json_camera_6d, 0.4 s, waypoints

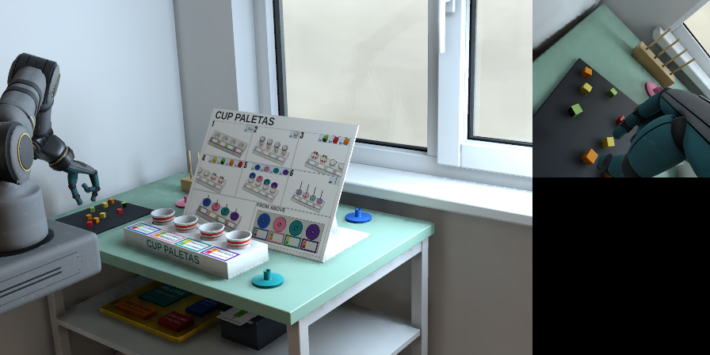R -450 53 1913, 6 96 29, 81 -22 55, 12, tips 13 22 105, 13 57 105, 6 37 63. Base. Camera 640, -6 -96 -29
{"arm": {"position": [-0.450, 0.053, 1.913], "rotation": [-0.586, -0.198, 0.786, 0.808, -0.217, 0.548], "gripper": 0.012, "thumb": [0.013, 0.022, 0.105], "index": [0.013, 0.057, 0.105], "middle": [0.006, 0.037, 0.063]}, "base": [0.000, 0.000, 0.000]}

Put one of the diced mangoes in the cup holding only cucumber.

{"arm": {"position": [-0.446, 0.092, 1.923], "rotation": [-0.596, -0.213, 0.775, 0.802, -0.217, 0.557], "gripper": 0.013, "thumb": [0.013, 0.022, 0.105], "index": [0.013, 0.057, 0.105], "middle": [0.006, 0.037, 0.062]}, "base": [0.000, 0.000, 0.000]}
